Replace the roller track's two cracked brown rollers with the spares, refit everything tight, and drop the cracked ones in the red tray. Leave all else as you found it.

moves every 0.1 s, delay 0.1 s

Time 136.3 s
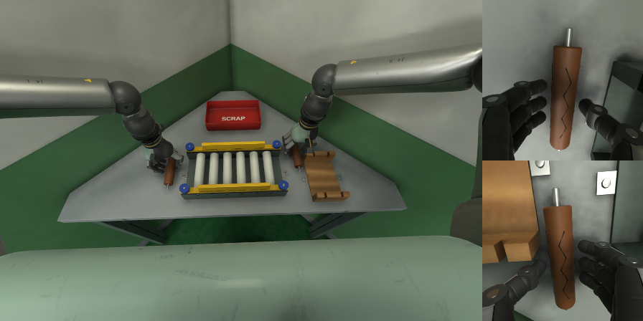C559 R555650351501600500400501496040t500470645i523528647m500528647r477528647e603538311 L433651334501600500600499503040t500530645i523472646m500472647r477472646e381539296 E498559

L501502499
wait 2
Rt500502500i500498500m500498500r500498500 Lt500498500i500501500m500502500r500502500
Rt500505500i500495500m500495500r500495500 Lt500495500i500505500m500505500r500505500
hold
Rt500505500i500495500m500495500r500495500 Lt500495500i500505500m500505500r500505500
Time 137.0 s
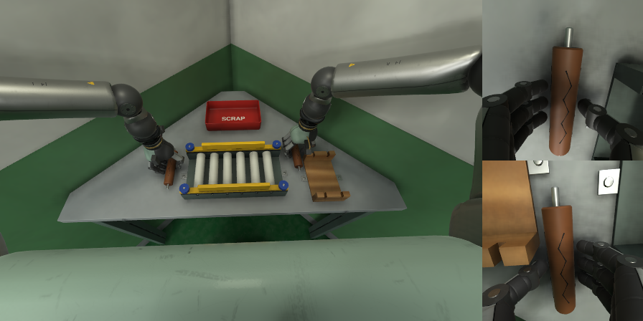C559 R555651351500600500400500496034t500473645i523524647m500525647r477525647e603538311 L433652334501600501600499503033t500526645i523475646m500476647r477475646e381540296 E498559

Rt500505500i500495500m500495500r500495500 Lt500495500i500505500m500505500r500505500
Rt500502500i500495500m500495500r500495500 Lt500495500i500505500m500505500r500505500
Rt500499500i500501500m500498500r500495500 Lt500500499i500500501m500500499r500501500
Rt500512496i500494498m500495498r500495498 Lt500487495i500505498m500506498r500505498
Rt500526490i500488496m500489496r500490496 Lt500475489i500512496m500512496r500511496
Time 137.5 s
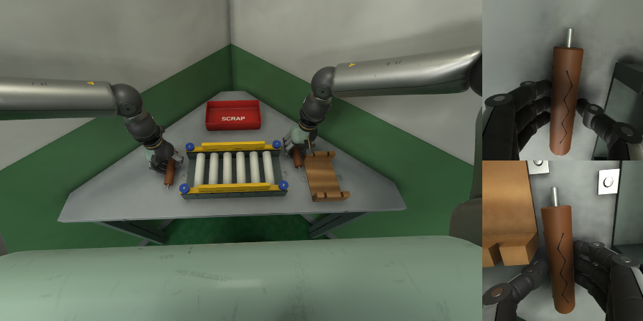C559 R555651351500600500400500496029t500474645i523521647m500521647r477520647e603538311 L433651334501600501600499503029t500525645i523478647m500478647r477478647e381540296 E498559

Rt500535483i500483494m500484494r500485494 Lt500467484i500517493m500518494r500517494
R500498499t500532484i500483494r500484494 L500497499i500517494r500517494
R500490499t500532484i500481494m500482494r500483494 L500489499i500518494m500518494r500518494
R500479499 L500479499
R501466498 L500466498500500501500
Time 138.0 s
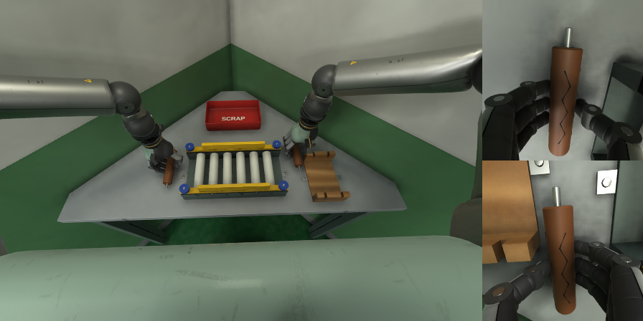C559 R555647351500600500400500496025t500478644i523521647m500521646r477520646e603536310 L433648334501600501600499503025t500522644i523479646m500479646r477479646e380538295 E498559

R500455498e504475493 L500454498
R499450499e501472493 L500448500500498500500
R495451502501497500500e498474494 L501450503500493500500
R482464513504487499500 L504464515500476500500
R469482523506477499500 L508482526499460500500
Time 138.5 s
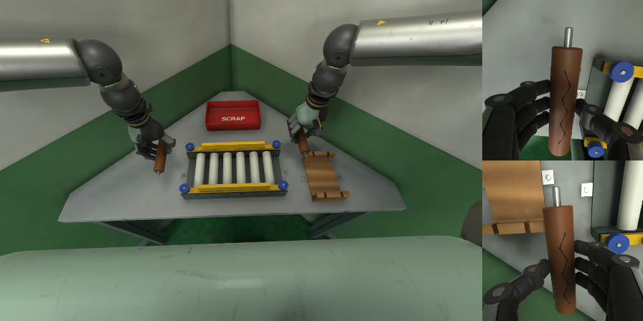C559 R552624354500600504401501488025t500478644i523521647m500521646r477520646e603524308 L433624337501600501598499519025t500522644i523479646m500479646r477479646e379527292 E498559

R460494531507471498500 L510493533499451500500e522500521
R457499532508470497500 L511497533499449500500e526494521
R458500530509470497500 L511498531500450500500e525495519
R459499528509470496500 L510496529501451500500e523502518
R460499528509470495500 L510496525501455500500e522502516
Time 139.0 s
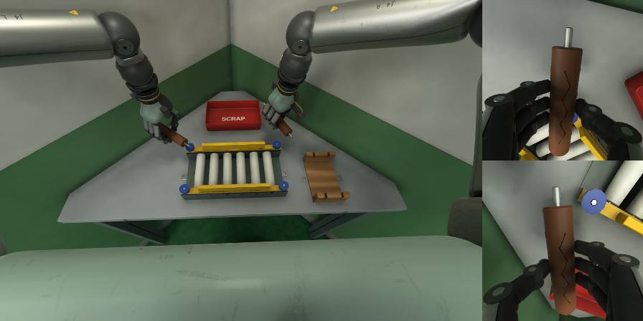C559 R529623371500598518422511438025t500478644i523521647m500521646r477520646e582521315 L439622354501600500543499590025t500522644i523479646m500479646r477479646e392526301 E498559

R459499529509471494500 L508497522500461500500e522499514
R458500531509470493500 L506498517500471500500e518500511
R459500531509471492500 L504499511501482500500e512502508
R459499530510471492500 L502499504501491500500
R460498529510472491500e455514504
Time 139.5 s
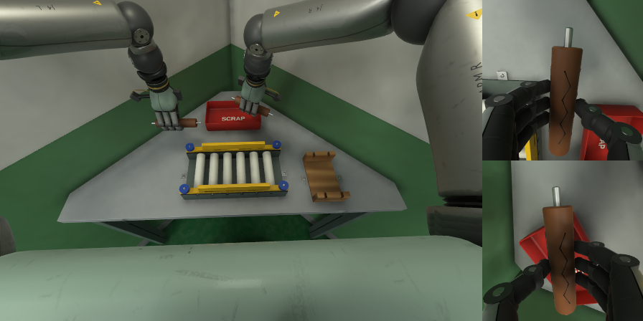C559 R507623389499594533469531410025t500478644i523521647m500521646r477521646e558522319 L442622362501600501498499600025t500522644i523479646m500479646r477479646e399526305 E498559

R464499525509475491500e458516502
R470501522507479492500e465519501
R482504514505487495500e477519502
R493507506503494498500e489515502
R499505501502497499500e495509501
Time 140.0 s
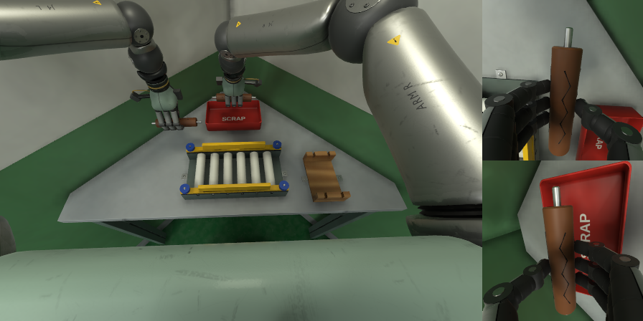C559 R493625399499591542503542409025t500478644i523521647m500521646r477521646e544530320 L442622362501600501498499600025t500522644i523479646m500479646r477479646e399526305 E498559

Re497506501
hold
hold
hold
hold
R503499499
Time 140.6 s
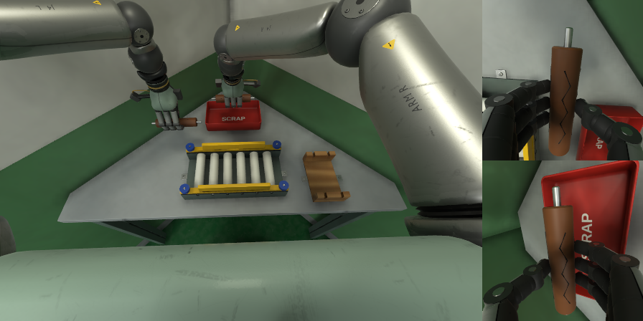C559 R493626399499590543504543410025t500478644i523521647m500521646r477521646e544530320 L442622363501600501498499600025t500522644i523479646m500479646r477479646e399526305 E498559

L502498499t500470486i500518493r500518493
R503499499
hold
Rt500531485i500481492m500482493
hold
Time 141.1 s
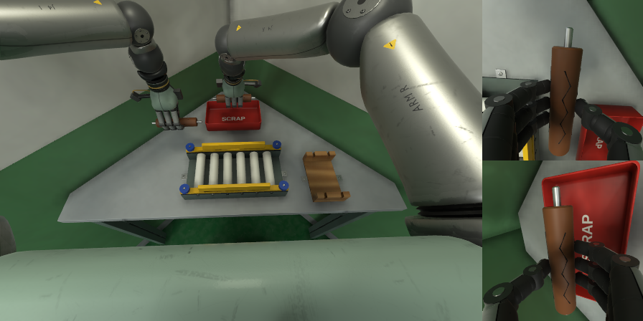C559 R494626400499590543504543410025t500478644i523521647m500521646r477521646e544530320 L442621363501600501498499600025t500522644i523479646m500479646r477479646e399526305 E498559

R501504498
R503515499499501500500
R503525501
R503532505e494534503
R502533507e495538503
